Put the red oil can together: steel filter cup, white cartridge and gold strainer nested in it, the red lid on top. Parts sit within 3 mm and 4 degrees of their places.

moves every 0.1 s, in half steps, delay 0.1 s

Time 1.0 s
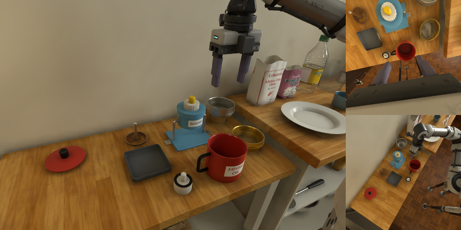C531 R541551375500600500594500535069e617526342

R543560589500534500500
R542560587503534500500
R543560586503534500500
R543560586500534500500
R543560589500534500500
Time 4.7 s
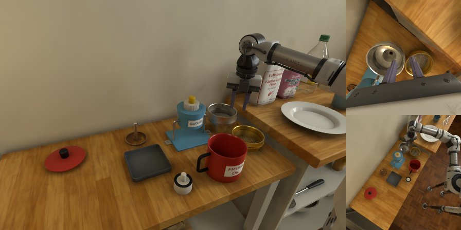C531 R568592417500600500596500471034e622547346

R499538499
R499536499500500500466
R500526500
R501516501
R500508500
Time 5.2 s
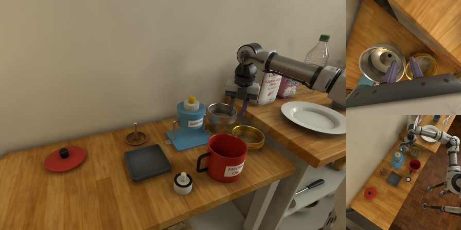C531 R568600417500600500596500471026e623551346

hold
hold
hold
hold
R500486500
R503468497
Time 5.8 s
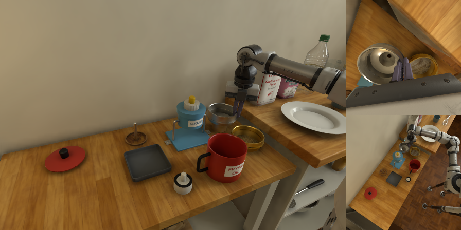C531 R568601417500600500596500471004e623551346

R510442493
R521424486500502500500
R530416468500504500500
R533420449500506500500
R522428428500506500500
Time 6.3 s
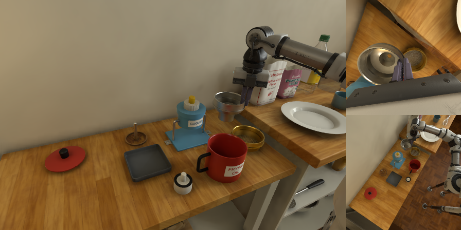C531 R573584412501600500595499470004e625544343

R504436416499506501500
R483446409499506501500
R473454405499506501500
R465466402499506501500e518470460
R460476401499506501500
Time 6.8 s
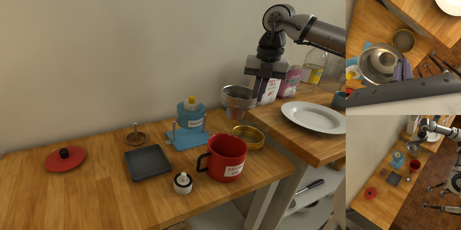C531 R571570390500600500594500465004e633536331

R457488398500506500500
R458500401499506501500
R465516414499504501500
R473526432499504501500
R481530456
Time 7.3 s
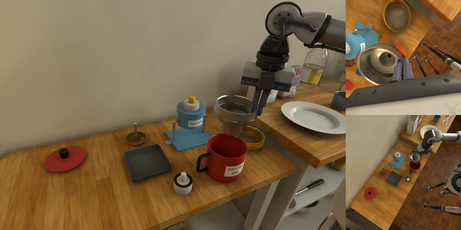C531 R561570366500600501592500461004e637531323

R489526476
R495520490
R498514496
R500508500
hold
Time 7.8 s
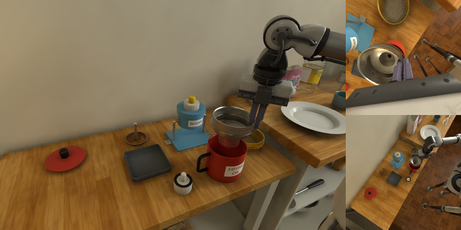C531 R559575361500600500591500460004e638533322

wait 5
R499502499
R498506496
R497510494
R497510494
R498508496
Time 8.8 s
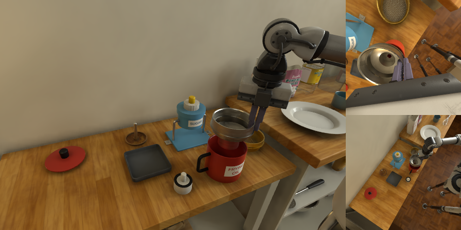C531 R559577361500600500592500460004e638534322

R498508496
R498510496
R498510496e500498497
R498510496
R498510496
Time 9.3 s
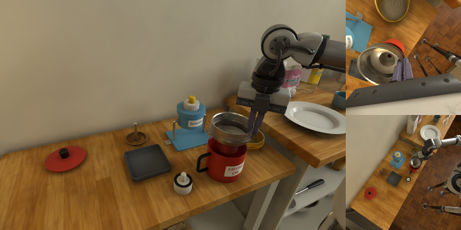C531 R558579360500600500591500460004e639535321

R500510497
R500510497
R500510497
R500510497
R499510499
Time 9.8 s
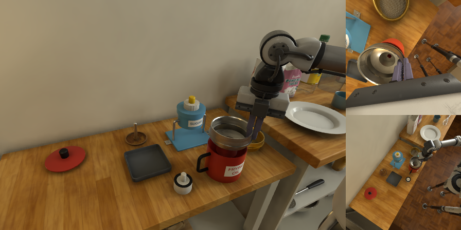C531 R558582359500600500591500460004e639535321

R499510499
R500510500
R500510500
R500512500
R500512500
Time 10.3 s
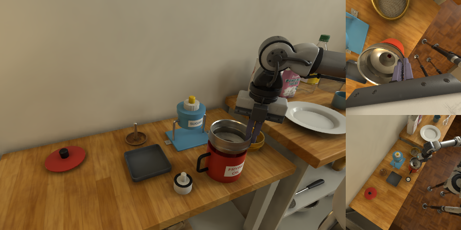C531 R558585358500600500592500460004e640537321

R500510500
R500510500
R500510500
R500510500
R500510500
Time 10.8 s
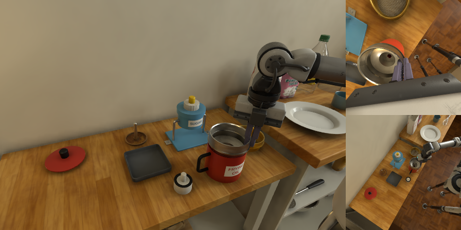C531 R558588359500600500592500460004e640538322

R500510500
R500508500
hold
hold
hold
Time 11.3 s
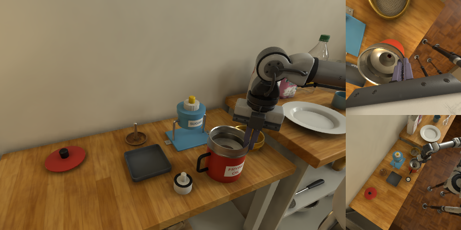C531 R558590359500600500592500460004e640539322

R500500500500500500540
hold
hold
hold
hold
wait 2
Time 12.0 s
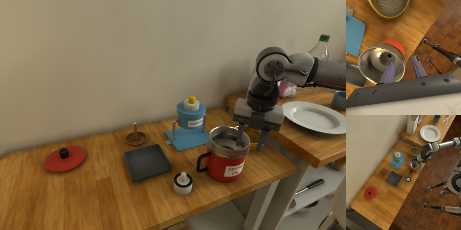C531 R558590359500600500592500460044e640539322

hold
R500492500
R500476500
R490458496
R474444490500504500500
R447448481499508499500e463448526
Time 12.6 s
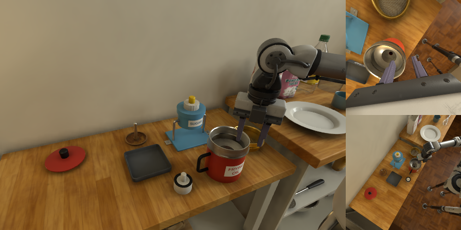C531 R556584358500600500591500459044e639537322

R417462472499514499500e444444546
R398488466500516500500e432474574
R394512465500518500500e426508592
R398534469499518501500e419518591
R403550473499518501500e416528586
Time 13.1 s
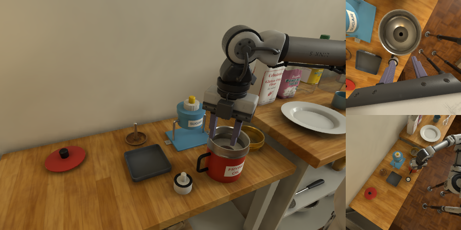C531 R534580351500600500585500448044e625529337

R411560478500516500500e417536579
R426568483500514500500
R447562489501510501500
R470548494
R486532498
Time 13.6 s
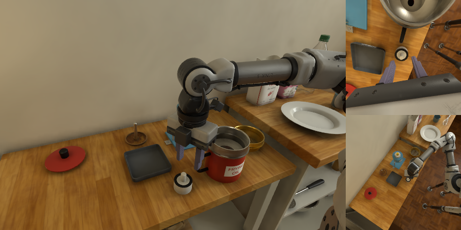C531 R514596346501600500578500438044e605535354

R494520500499500501500
R499512499
R500508500
hold
hold
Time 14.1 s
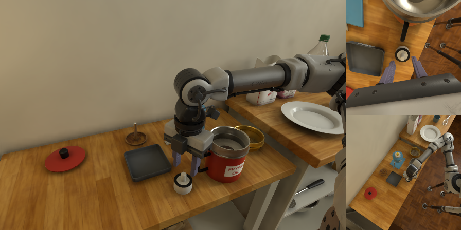C531 R513600346500600500578500438044e603537356

hold
R499510501
R497522503
R496536502
R499540501
R500536500
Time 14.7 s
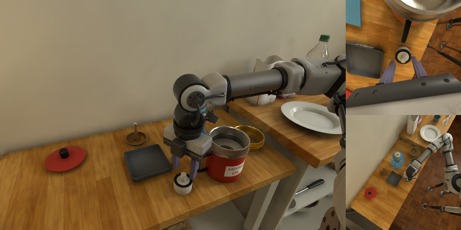C531 R513604347500600500578500438044e602539357

R500526500500502500460
R500516500500502500460
R500510500500500500460
hold
R500500500500500500469
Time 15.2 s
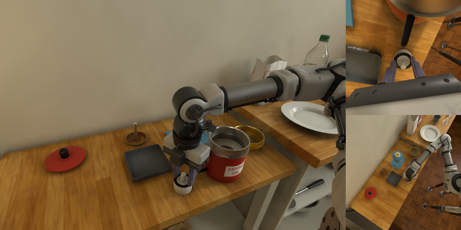C531 R513610347500600500578500437031e602542358

hold
hold
R500500500
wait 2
R500484500
R500464500500498500500
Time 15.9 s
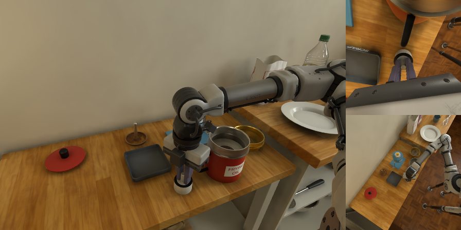C531 R513610346500600500578500437013e602542358

R500438500500496500500
R500418500500492500500
R503400503500488500500
R510394507500486500500
R530400517500486500500
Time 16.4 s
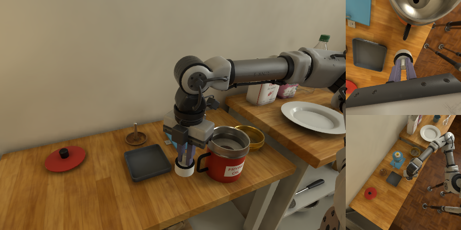C531 R513590347500600500582500443013e603535355

R551410528500486500500
R568424538500484500500
R580440543501484499500
R588462549501486499500e565518459
R591486549501488499500e570504445
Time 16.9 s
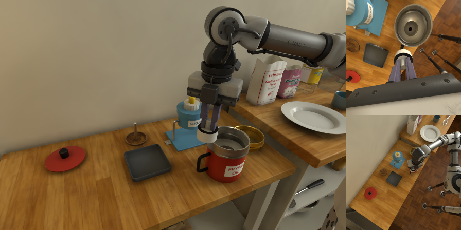C531 R529570355499600500589501454013e615533347

R581518545500490500500e560510449
R565544535
R538564521500498500500
R514568508501498499500
R501556501
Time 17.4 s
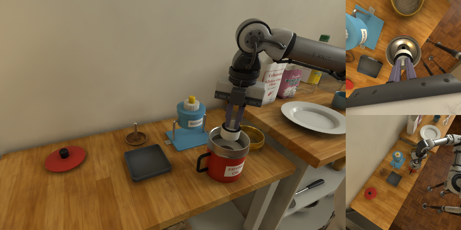C531 R545579364499600500591500460013e629540337

R500540500
R500526500
R500516500
R500508500
R500504500
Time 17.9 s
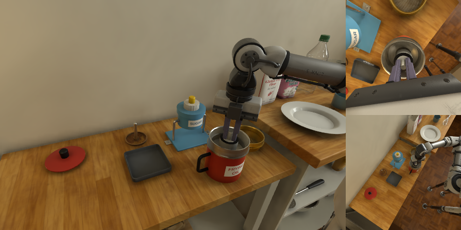C531 R545587364500600500592500460013e630545338

hold
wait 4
R500502500
R499508499
R499512499
R499512501
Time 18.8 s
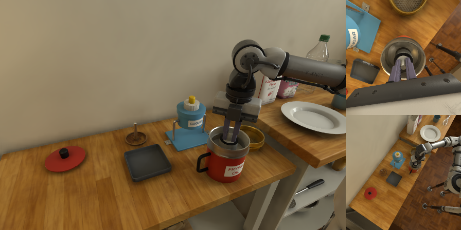C531 R545588364500600500592500460013e630545338

R500510500
R500510500
R500512500
R500512500
R500512500
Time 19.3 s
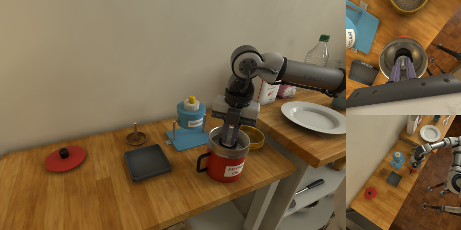C531 R545591364500600500592500460013e630547338

R500512500
R500512500
R500512500
R500512500
R500512500
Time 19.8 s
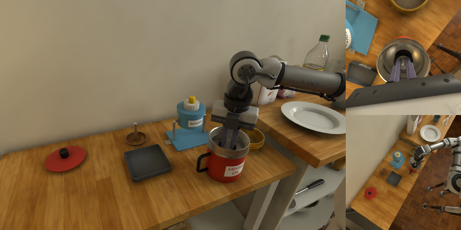C531 R545595364500600500592500460013e631548338

R500510500
R500510500
R500512500
R500512500
R500510500
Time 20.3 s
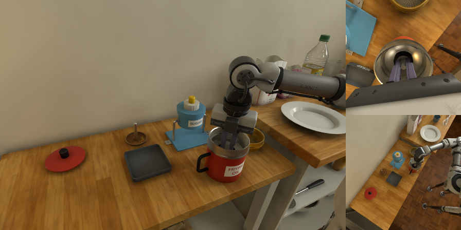C531 R545598364500600500592500460013e631550338

hold
hold
hold
R500500500500500500521
hold
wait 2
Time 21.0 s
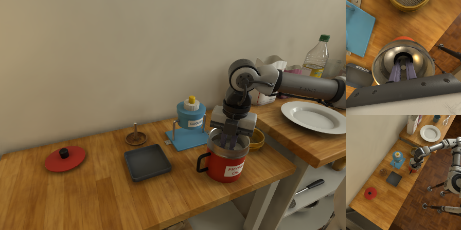C531 R545599364500600500592500460013e631550338

hold
hold
R500490500
R500474500
R500450500
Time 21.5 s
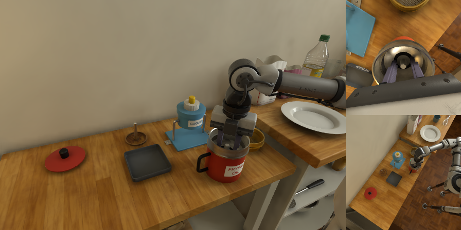C531 R545598364500600500592500460034e631550338

R500430500
R512424508
R534432523e511452470
R560454541e525454452
R582482556e532486453
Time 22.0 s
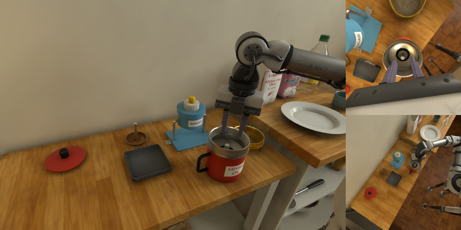C531 R548582366500600500592500460034e631542336

R592512563e534514460
R590532564e531504458
R588544561e525504464
R587552559e522520474
R580560555
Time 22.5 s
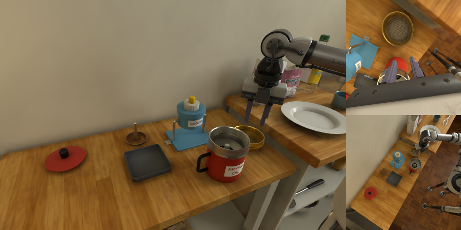C531 R570585381500600500592500460034e639540324

R570564551
R553560537
R534550523
R515534511
R504522504
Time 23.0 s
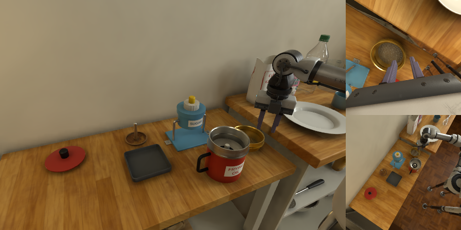C531 R587600392500600500592500460034e643549322

R501514501
R501508501500502500500
hold
hold
hold
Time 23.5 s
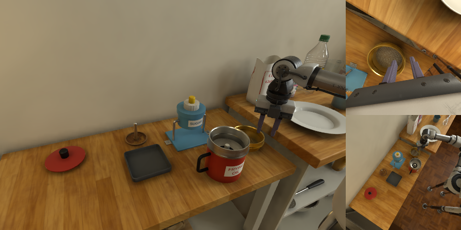C531 R588604393500600500591500459034e643551322

R500514497
R501526496
R501534496
R501530499500500500466
R500522500
R500514500
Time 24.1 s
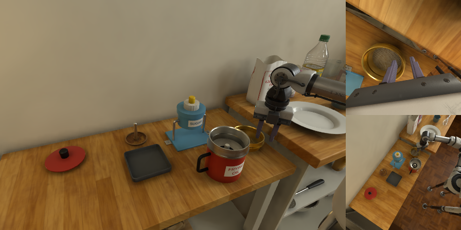C531 R588609392500600500591500459034e644554322

hold
R500502500
hold
hold
hold
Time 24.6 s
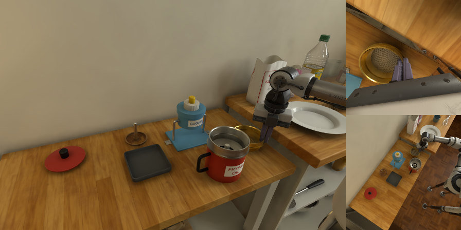C531 R588611392500600500591500459003e644555322

hold
R500484500
R500464500
R501436501
R501412501
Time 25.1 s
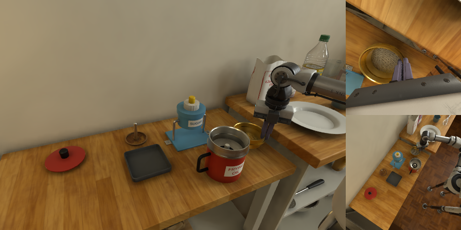C531 R588607392500600500591500459003e644553322

R497396497
R488392489
R472400471
R456412454500498500500
R444428437
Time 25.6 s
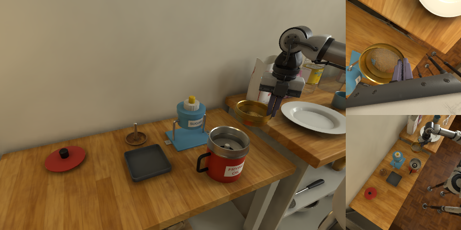C531 R584581388500600500591500459003e641541321

R435440429
R429458424
R426476421
R432502426e490480502
R441522437e492486503
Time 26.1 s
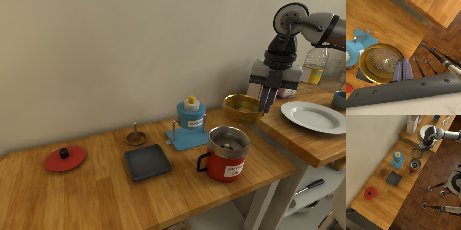C531 R566569370500600501592500460003e639531319

R457532455
R473530473
R488522486
R494514495
R499508499
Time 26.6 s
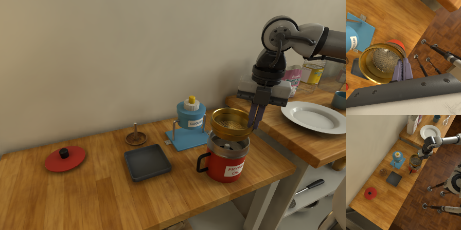C531 R558575361500600500592500460003e637530320

R500506500
hold
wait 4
R500500497
R498502493
R498504490
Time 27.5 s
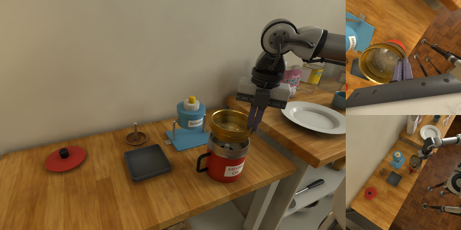C531 R558577361500600500592500460003e638531320

R498504490
R500506492
R500510494
R500512497
R499510499
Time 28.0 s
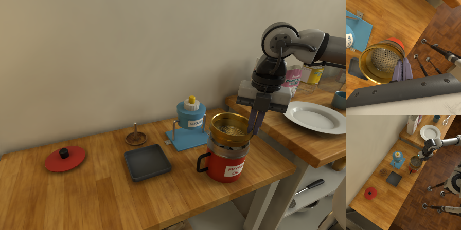C531 R558578359500600500592500460003e638531320

R500510500
R500512500
R500512500
R500512500
R500512500
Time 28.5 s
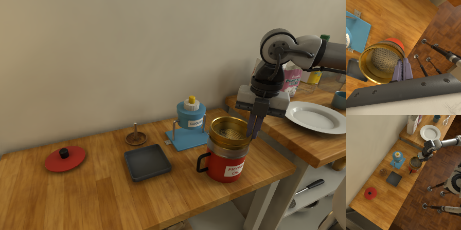C531 R558581358500600500592500460003e639533320

R500512500
R500510500
R500510500
R500508500
hold
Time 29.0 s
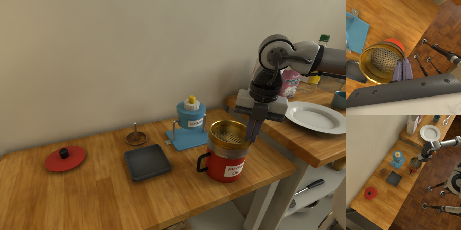C531 R558584358500600500592500460003e639534320

R500502500
hold
hold
R500500500
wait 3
R500500500500500500540
R500500500500500500540
R500500500500500500540
R500500500500500500540
R500500500500500500540
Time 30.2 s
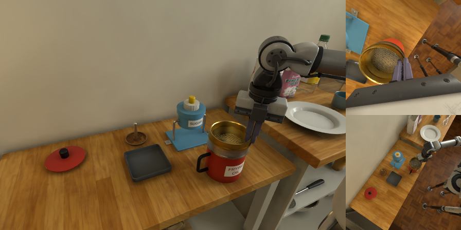C531 R558585358500600500592500460010e639534320

R500500500500500500530
hold
hold
hold
hold
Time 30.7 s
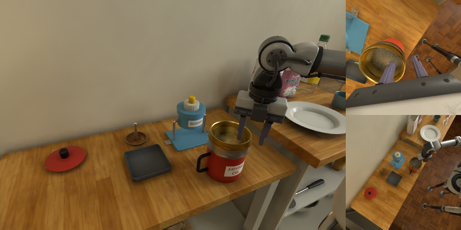C531 R558585358500600500592500460053e639534320

R500494500
R500478500
R492462500
R472452501
R444454505
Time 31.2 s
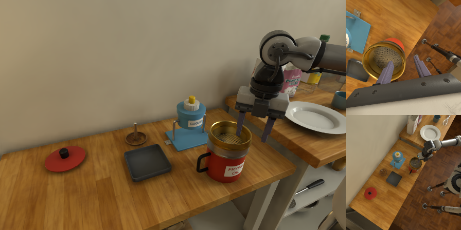C531 R557581358500600500592500460054e638532321

R414466508e437480575
R393482510e420490593
R384496511e409498596
R384508511e403510593
R384516508e400510582
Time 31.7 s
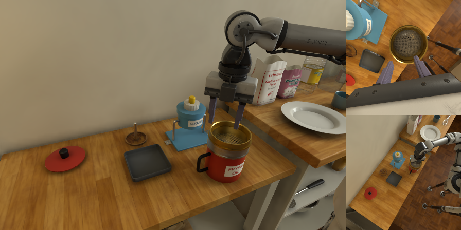C531 R535573361500600500592500460054e621527339

R386522509e397498565
R386526509e395506558
R387528510e392530561
R386530512e389532553
R386530512
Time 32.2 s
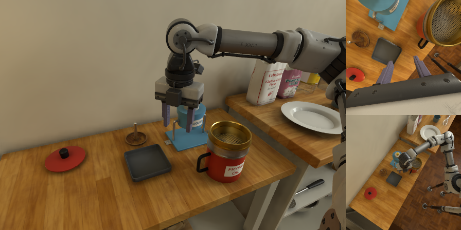C531 R505579363501600500592500460054e594531357

R386530509
R386530509
R387530510
R389530512
R387530513
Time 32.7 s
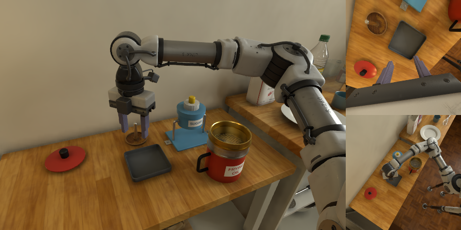C531 R475586366501600500592499460054e565535364

R386532512
R386532512
R386534512
R387534513
R392534512e386524455
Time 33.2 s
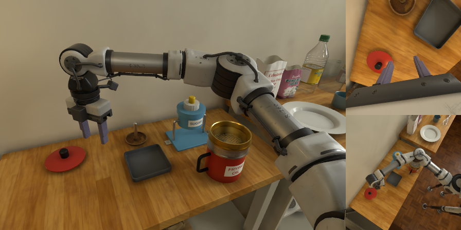C531 R446594368501600500592499460054e535541361

R399532513e389524447
R411526511e403524443
R435522508
R458514507
R476510508
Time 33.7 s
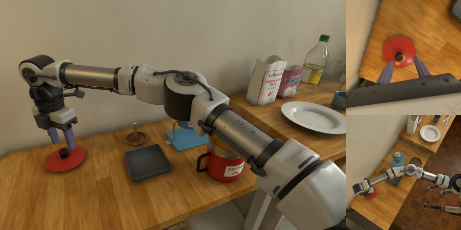C531 R422602370500600499592499460054e508548347

R486506506
R492504503
hold
hold
hold
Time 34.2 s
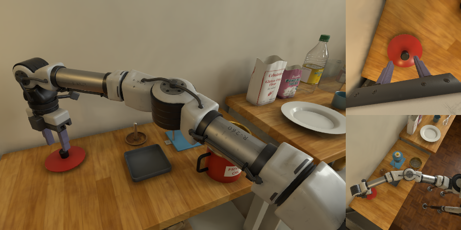C531 R418603371500600500592500460054e503550343

R506516503
R512530505500502500500
R510540507
R503540503500500500460
R500530500500500500460
